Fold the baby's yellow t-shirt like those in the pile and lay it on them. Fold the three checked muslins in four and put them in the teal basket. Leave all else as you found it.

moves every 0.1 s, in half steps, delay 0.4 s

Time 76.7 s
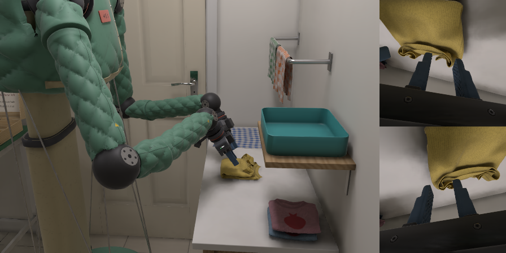C520 R544659569553584513492490599032e454604452 L546659599544581462542519589033e417637687

R481494469497490502503 L497498480508492502510
R465492439491480505505 L497500462514484503520
R460490424490474506500 L498500452517480504500
R464490430490474506505e491438433 L499502456518478506522
R469492442491476508500e498440443 L502502466519480505500e517512417
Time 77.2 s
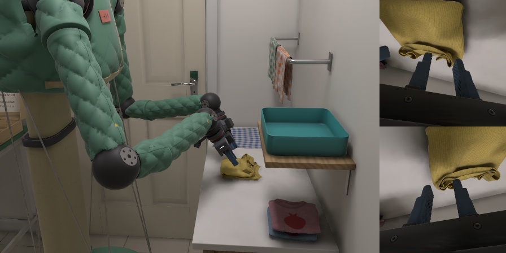C520 R544659569553584513492490599032e454604452 L546659599544581462542519589033e417637687

R474494450491476508500 L503504475517480504506e516508427
R479492462491476508500 L502506485512482504500
R483492468493476507500 L503512489509486504500
R488492472494478506500 L504520491507490503500
R488494477495478508504 L504530491502492503505
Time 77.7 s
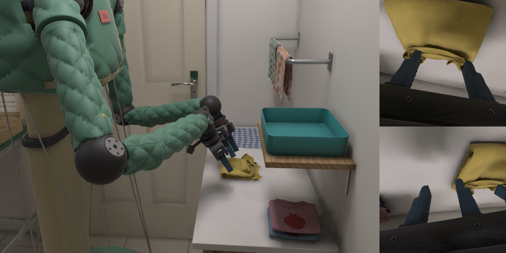C520 R535658552545588516472497596038e450590435 L546660589545587482526507596064e419641668

R491492482495478508500 L505530492499492503500
R492494484497478507500 L509524495499492503500
R493496488496478505500 L512512497
R493496493494478506500 L518502498
R497494495494480506500 L523496500
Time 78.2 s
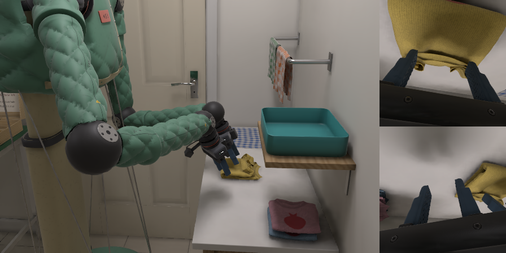C520 R531657543536591519452500588038e449579427 L547665585543590494514500599075e421642658

R497496495494478506500 L531496500
R495496496494478506500 L532498499
R495494496496478505503 L534496498
R496496498496480505500 L534496498
R497498499494480506500 L532498499
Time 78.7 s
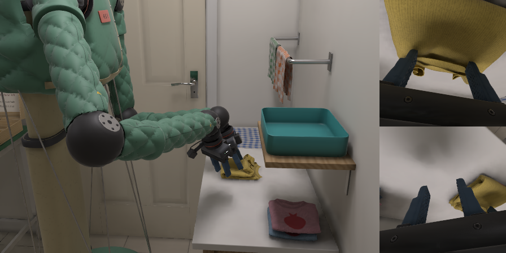C520 R530656539527594522436501577042e452573424 L552669583542590495510500599075e424642654

R497496502494480506500 L532498499500500500500
R496496505495482503500e524488504 L529502498
R497498507497482502500 L529500498
R498498508497482502500 L529504498
R496496509495482503500 L529504498
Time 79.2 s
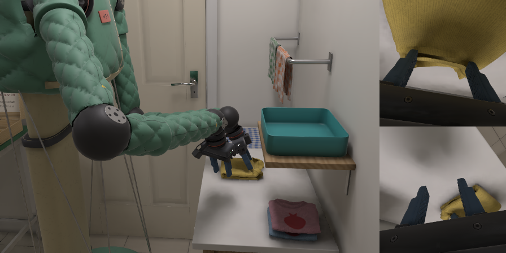C520 R529656538518596522422500563045e456570423 L561669582542590495510500599075e432641651

R495496510495482503500 L529504498
R497496511495484503500 L528500499
R499498510495484503500 L527496502
R500498512496482500500 L532484511
R498500513496482500500 L533472519
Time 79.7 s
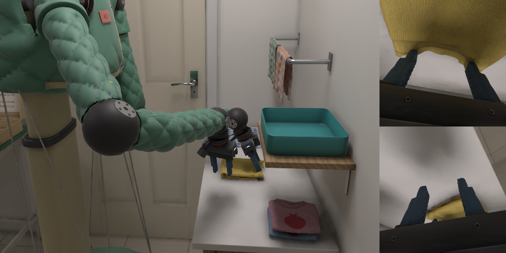C520 R529656539512597520413500548045e460567424 L570671582542591496510500599075e440640649

R499500514497482502500 L528464530
R499498514497484502500 L520460537
R499496514496488500500 L510462543
R499498517496490500500 L503462550
R500498519496490500500 L496466561
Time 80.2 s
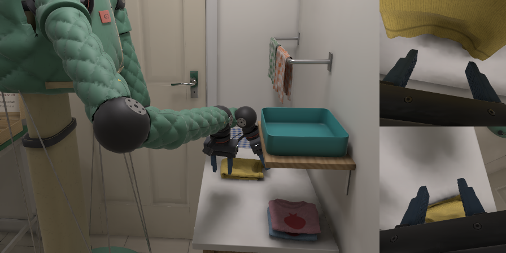C520 R529656542507598518406500534045e465567427 L578669583542591496510500599075e447638648

R499498522496490500500 L493464572e503496547
R500496523498492501500 L487464578
R500496523498492501500 L484464580
L485478552
L493492519
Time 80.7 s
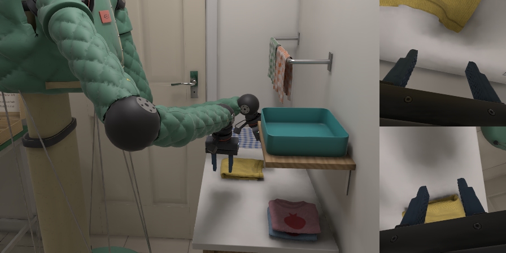C520 R530656545504599515403500522045e470568431 L581659595542591496510500599075e448638655

hold
hold
R499498503
hold
L500498504
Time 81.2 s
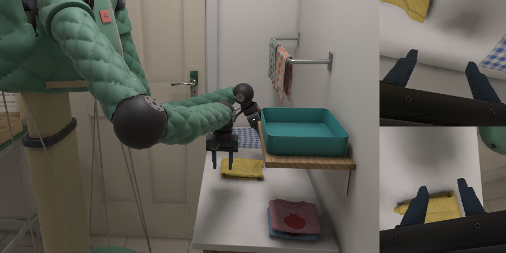C520 R530656549502599514402500517045e473569433 L578653610542591495510500599075e445638665

R501498506 L500498504
R501498506 L500498504
hold
hold
hold
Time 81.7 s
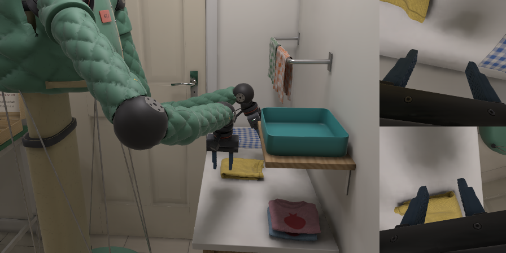C520 R530656549502599514402500517045e473569434 L579653610542591496510500599075e446638665

R504500540496498500500 L484496527500500500495
R508504577491496501500 L469492552500500500490
R509504595489494502500e572528582 L463492565
R508506585488494500500e564522578 L464492560500500500495
R507508573490494499500e555520574 L465494554500500500500
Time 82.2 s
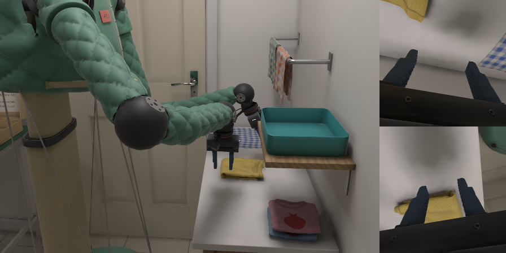C520 R530656550502599514402500517045e474569434 L579653610542591496510500599075e446638665

R507510564491496501497 L464492548500500500495
R505510551491496501500 L465490543
R501512544491496501500 L464492541
R501514537 L466490540
R504516533 L467492537500500500497
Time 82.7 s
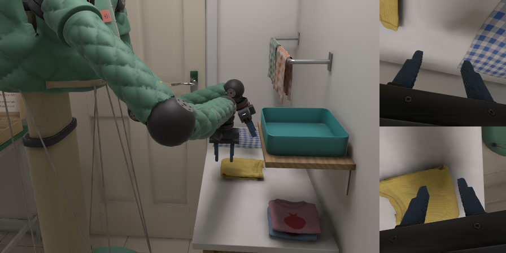C520 R533659572501600505401500513045e489575452 L570652625542591495510500599054e436638676

R502518527 L467492534
R501520525 L466490533
R501522521 L468490529
R501522516 L470492523
R499522510 L474494519
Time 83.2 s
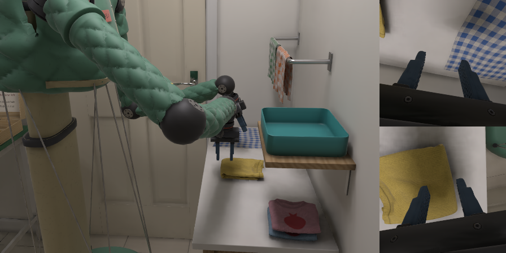C520 R535663582500600500401500511042e496580465 L561650636542591495510500599052e427637684

R498520504 L477494516500500500497
R497518499 L481494514
R499518498 L481494512
R499516498 L484496508
R499516498 L484496508
